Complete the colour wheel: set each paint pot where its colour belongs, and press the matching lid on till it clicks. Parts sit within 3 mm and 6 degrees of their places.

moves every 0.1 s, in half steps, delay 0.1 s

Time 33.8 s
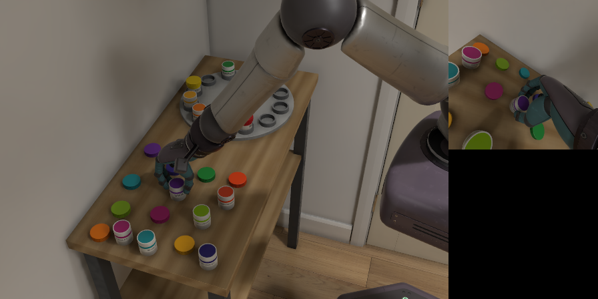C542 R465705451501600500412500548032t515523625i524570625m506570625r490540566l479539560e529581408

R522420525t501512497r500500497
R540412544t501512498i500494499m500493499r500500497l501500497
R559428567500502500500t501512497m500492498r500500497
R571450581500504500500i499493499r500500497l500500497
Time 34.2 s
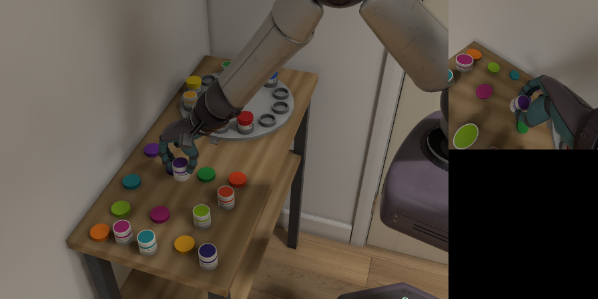C542 R470691456500600500413500549029t515525624i524570625m506569625r490540562l479539556e536570415

R580474590500504500500r500500497
R581486592t500513497l500501498
R584494595500502500500m500493498r500501497l500501498
R584498595500504500500
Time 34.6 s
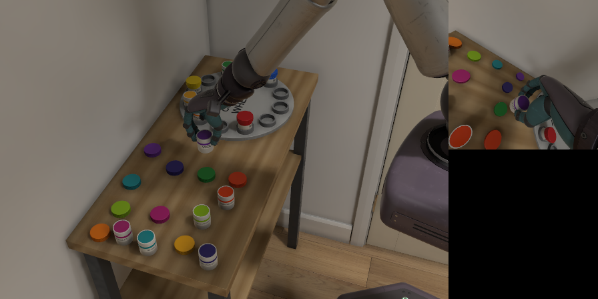C542 R483687472500600500414500550029t515525624i524569625m506569625r490540559l479539553e545562427

R585500593
R583498593500504500500t501513497r499501499l500501499
R583498593e535496569
R582498595500504500500
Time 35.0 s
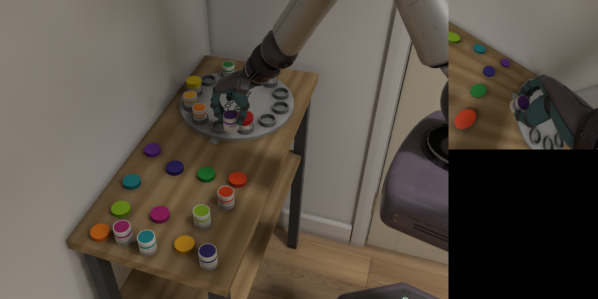C542 R498687489500600500415500552029t515525624i524569625m506569625r490541557l479540552e551560440

R582500595r500502499l500501499
R584500595500504500500
R584502595
R583504593e524514556
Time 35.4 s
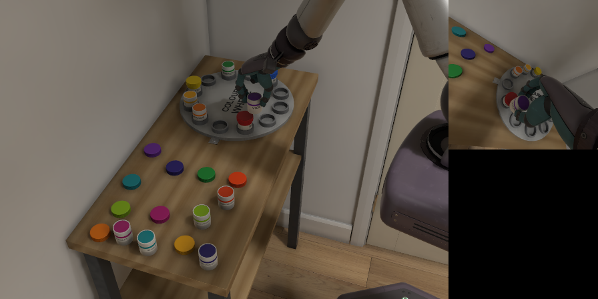C542 R511687505500600500416500554029t515525624i524569625m506569625r490543556l478541551e558560452

R581516590500504500500
R575528584
R556544561
R532550535500502500500
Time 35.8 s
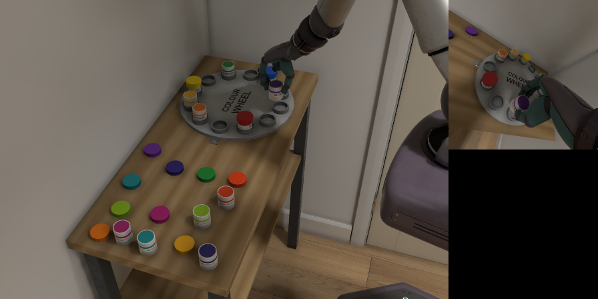C542 R527691523500600500417500555029t515525624i524569625m506569625r490543556l478542551e561564463

R513540514
R505522503
R502508499
hold
